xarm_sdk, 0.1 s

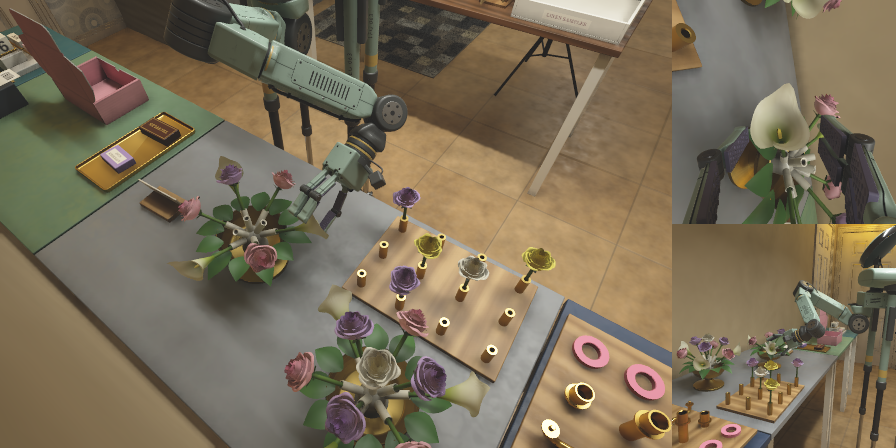R 678 233 143, 81 -34 -48, 38 -33 87, 76. Base. Camera 1110 440 737, -58 -21 -79, -31 95 -3
arm.set_servo_cartesian([678.0, 233.3, 143.2, 119.0, -7.7, 62.6])
arm.set_gripper_position(535)
base.move(0.0, 0.0, 0.0)

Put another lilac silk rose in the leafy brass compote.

arm.set_servo_cartesian([664.5, 241.8, 152.2, 119.0, -7.7, 62.6])
base.move(0.0, 0.2, 0.0)
